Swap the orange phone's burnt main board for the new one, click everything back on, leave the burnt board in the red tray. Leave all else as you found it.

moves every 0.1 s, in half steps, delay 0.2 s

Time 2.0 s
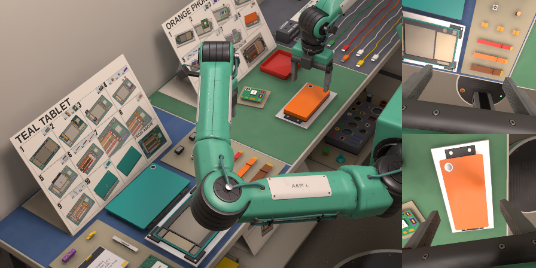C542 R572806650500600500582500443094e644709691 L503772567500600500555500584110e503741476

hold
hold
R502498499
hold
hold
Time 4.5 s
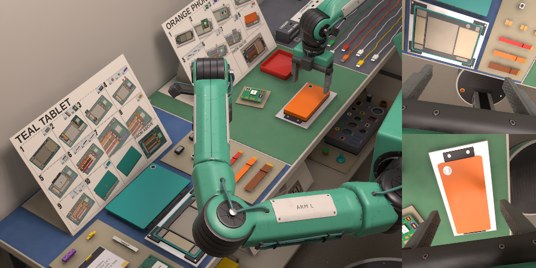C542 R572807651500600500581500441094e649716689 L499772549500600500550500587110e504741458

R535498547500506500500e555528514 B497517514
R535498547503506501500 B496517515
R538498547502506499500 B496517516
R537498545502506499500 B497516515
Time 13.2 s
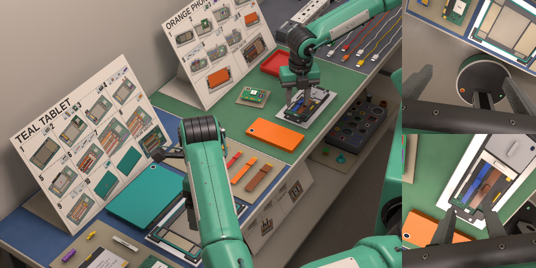C542 R563815642500600499600501503031e648738674 L493772500500600500535500594110e513741411

R554506566502560499500
R541510548502540499500
R523514526502520499500
R508516509
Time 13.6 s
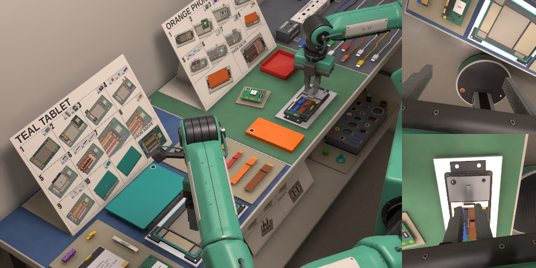C542 R575815657499600499586500450017e667764674 L493772500500600500535500594110e513741411

R503514501
R502508499
hold
hold
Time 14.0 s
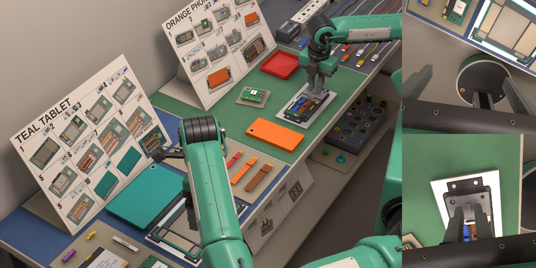C542 R578819660500600500582500442017e670773673 L493772500500600500535500594110e513741411

hold
hold
R502498499500500500483
hold
hold
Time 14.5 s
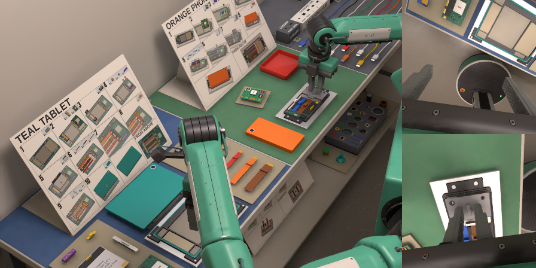C542 R578820660500600500582500442017e670773673 L493772500500600500535500594110e513741411

R502498496
hold
hold
hold
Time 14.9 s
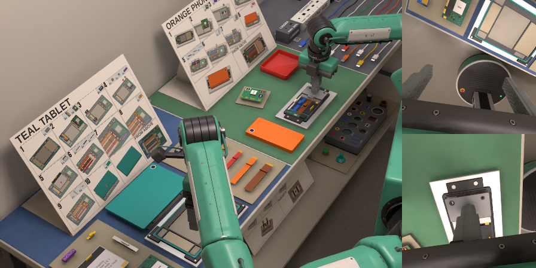C542 R578820660500600500582500442000e670773673 L493772500500600500535500594110e513741411

R502488499
R503476501
R506472522
R510478552e510516497
R514486578
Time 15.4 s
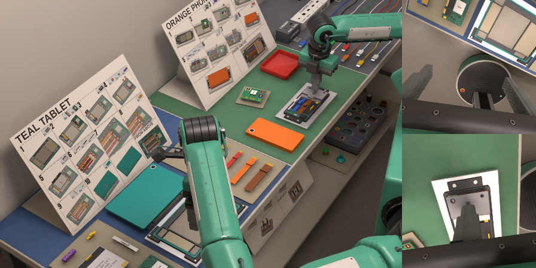C542 R578816662500600500582500442000e670773673 L493772500500600500535500594110e513741411

R518494592
R517500597
R517510597
R514526578
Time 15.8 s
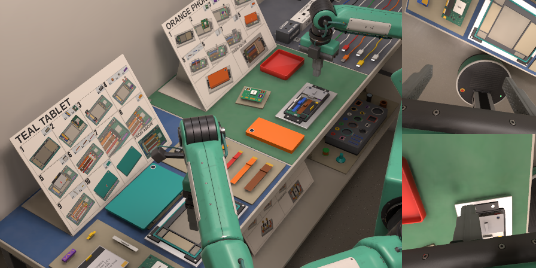C542 R581815677500600499582500442000e672778672 L493772500500600500535500594110e513741411

R512542554
R507540526
R503530510
R502518499
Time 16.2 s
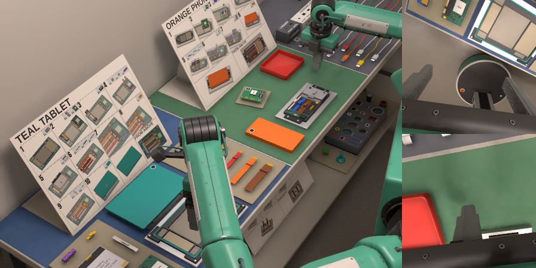C542 R584822692500600499582499442000e673781671 L493772500500600500535500594110e513741411

R501510497
R501504497
hold
hold
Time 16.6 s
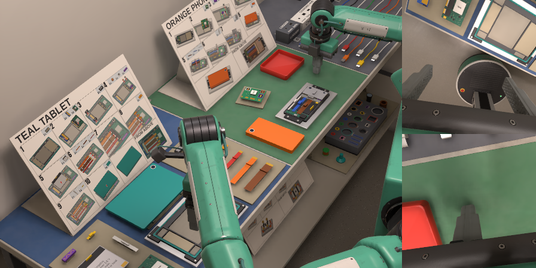C542 R584825693500600500582500442000e673783671 L493772500500600500535500594110e513741411

hold
hold
hold
R501496497
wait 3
R502484496
R501470495
R499454479
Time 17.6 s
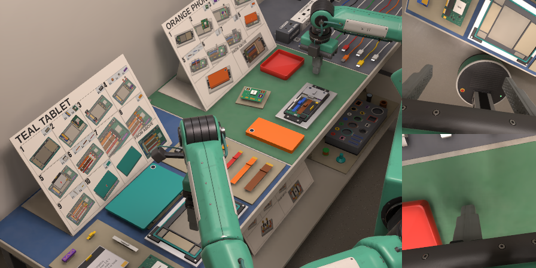C542 R584826693500600500582500442000e673783671 L493772500500600500535500594110e513741411

R496450458
R491460431
R487476409500500500517
R486490399
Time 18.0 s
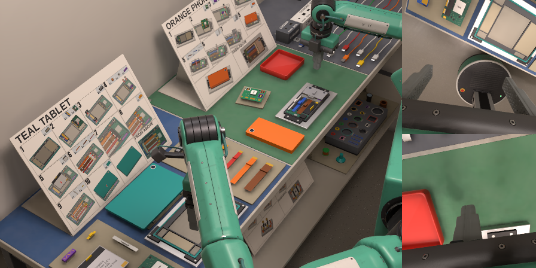C542 R583818689500600500582500442000e673781671 L493772500500600500535500594110e513741411

R486498399
R488504411
R491510428
R495514456
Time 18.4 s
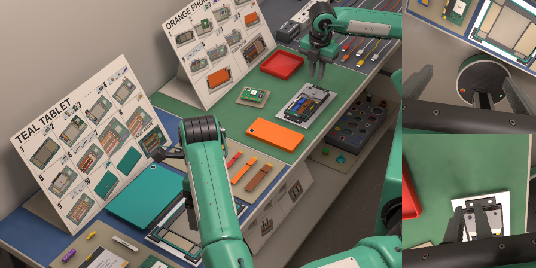C542 R580815669500600500582500442017e671777672 L493772500500600500535500594110e513741411

R499518482
R501516497
R503512501
hold
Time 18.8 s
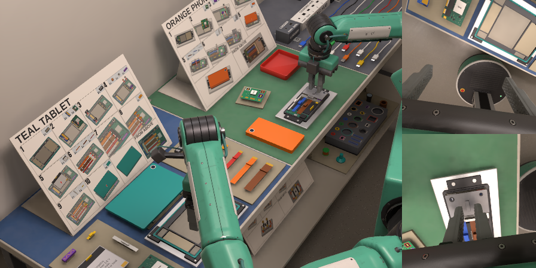C542 R578818659500600500582500442017e669772673 L493772500500600500535500594110e513741411

R502500499
hold
hold
hold
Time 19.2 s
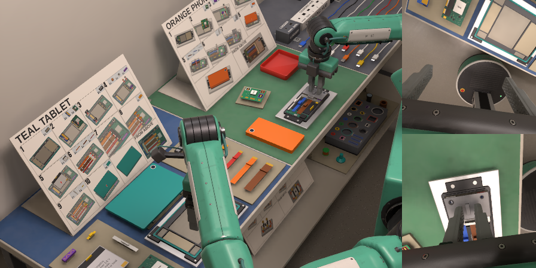C542 R578820660500600500582500442017e670773673 L493772500500600500535500594110e513741411

hold
hold
R501498497500498500483
hold
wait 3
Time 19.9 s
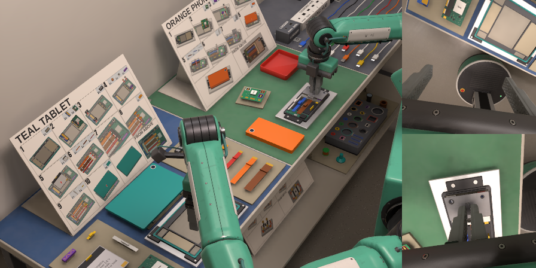C542 R578820660500600500582500443000e670772673 L493772500500600500535500594110e513741411

hold
R503496498
R503484498
R502474503
R506474529e502502499
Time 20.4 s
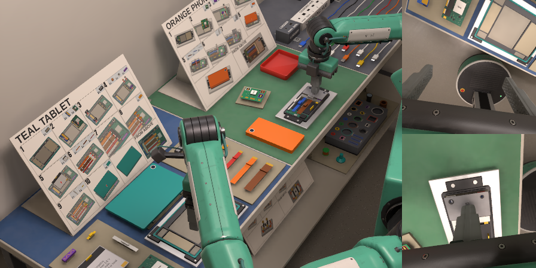C542 R578819659500600500582500443000e670772673 L493772500500600500535500594110e513741411

R512480558e511518495
R516488581e510528494
R518494592
R519502596
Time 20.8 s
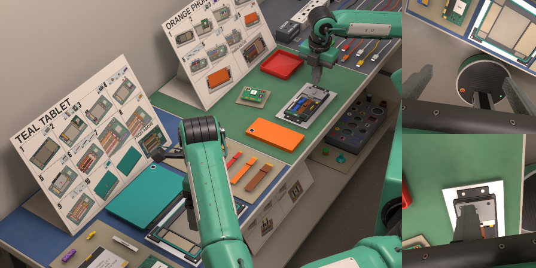C542 R579815668500600499582500443000e671775673 L493772500500600500535500594110e513741411

R518510595
R514528573
R508542549
R505540523
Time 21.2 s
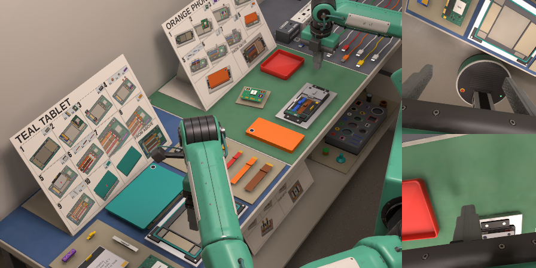C542 R583816688500600499582500443000e672780671 L493772500500600500535500594110e513741411

R502528508503502501500
R502516499
R501510497
hold
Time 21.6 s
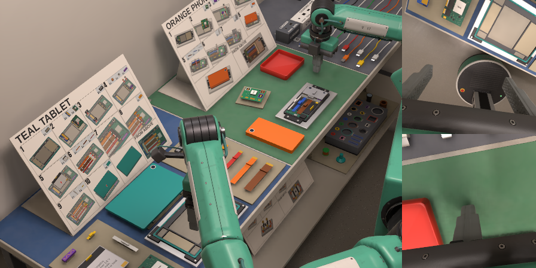C542 R584824692500600500582500442000e673782671 L493772500500600500535500594110e513741411

hold
hold
R502484496
R501470495
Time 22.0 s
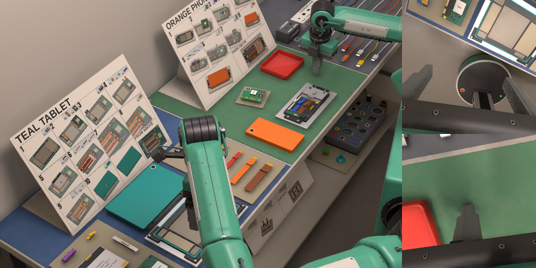C542 R584825692500600500582500442000e673783670 L493772500500600500535500594110e513741411

R498456478
R495452456
R491464431
R487478412500500500517
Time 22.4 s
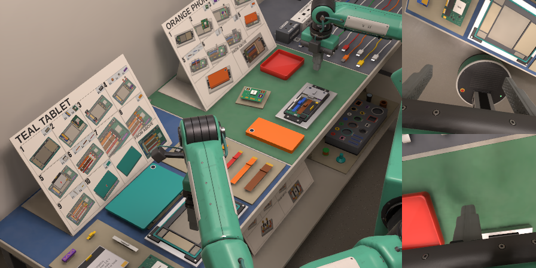C542 R583819690500600500582500442000e673782671 L493772500500600500535500594110e513741411

R485492402
R487498401
R488504411499502498500
R490508429
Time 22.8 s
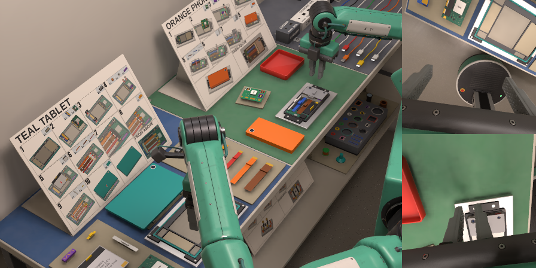C542 R580816672500600501582500442017e672779672 L493772500500600500535500594110e513741411

R494514459
R500518484
R502516496
R502510499
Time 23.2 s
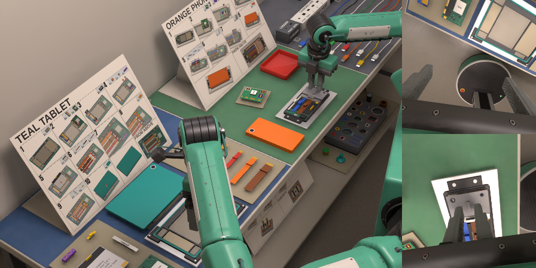C542 R578818660501600500581500441017e669771673 L493772500500600500535500594110e513741411

R502504499
hold
R502500499
hold
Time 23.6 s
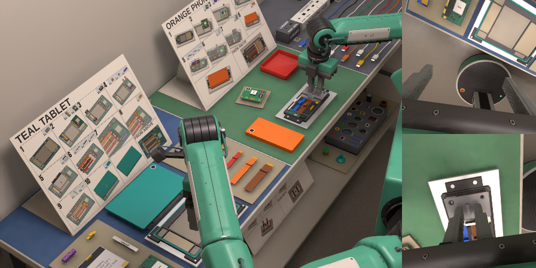C542 R578820660501600500581500441017e669771673 L493772500500600500535500594110e513741411

hold
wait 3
R502498499501500502483
hold
hold
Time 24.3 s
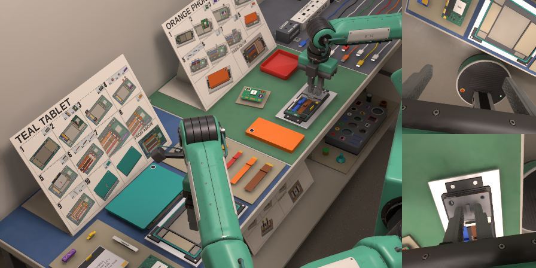C542 R578820660500600500581500441017e670772673 L493772500500600500535500594110e513741411

hold
R503496498
hold
R503494498
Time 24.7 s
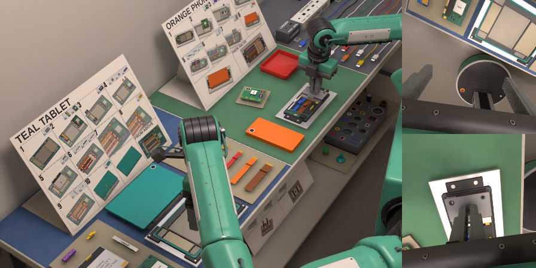C542 R578820660500600500581500441005e670772673 L493772500500600500535500594110e513741411

R503484498
R504474502
R508474528
R511478557e507516496
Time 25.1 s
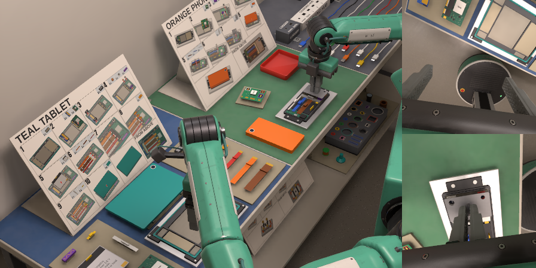C542 R578818660500600501581500441005e670772673 L493772500500600500535500594110e513741411

R514486581
R518494595500498500500
R518502599
R516512596
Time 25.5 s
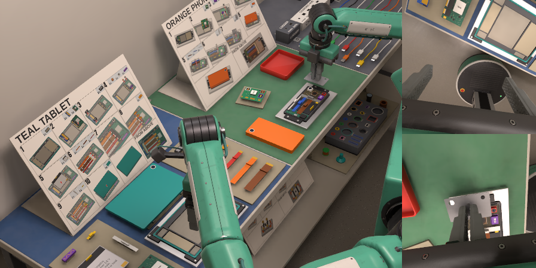C542 R580815673500600500581500442005e671777672 L493772500500600500535500594110e513741411

R512528574
R510542548
R505540523
R501528506502498499500
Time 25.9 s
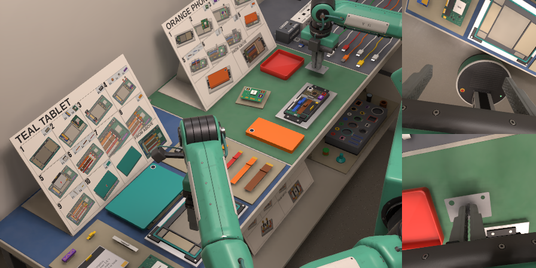C542 R583821691500600499582500442005e673782671 L493772500500600500535500594110e513741411

R502516499
R502508496
R502504496
hold
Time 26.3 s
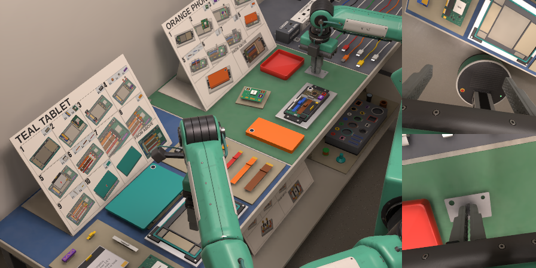C542 R584825693500600500582500443005e673782671 L493772500500600500535500594110e513741411

hold
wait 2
R502498499500500500512
hold
hold
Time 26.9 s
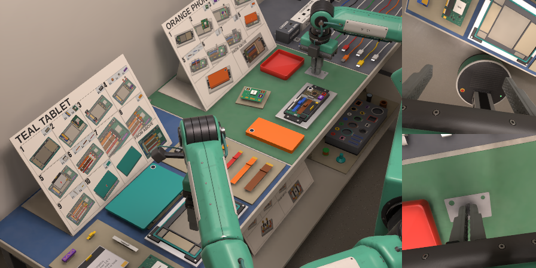C542 R584826692500600500582500443005e673783671 L493772500500600500535500594110e513741411

R501498497
R501496497
R501494497
R502486499
R503476498
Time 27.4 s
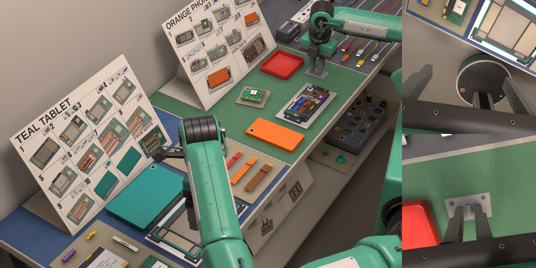C542 R583826692500600500582500443017e673782671 L493772500500600500535500594110e513741411

R500464488
R496454470
R490456448
R483470426500502500500
